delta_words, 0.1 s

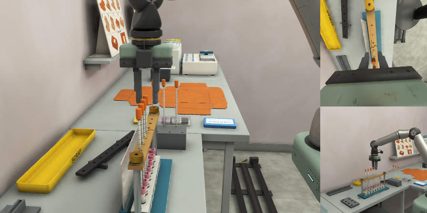R -30 204 720, 0 100 0, 100 0 -10, 26. Camera 442, 0 30 95, 100 0 0

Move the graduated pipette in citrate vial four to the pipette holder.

R left 2 near 13 tipaway 0
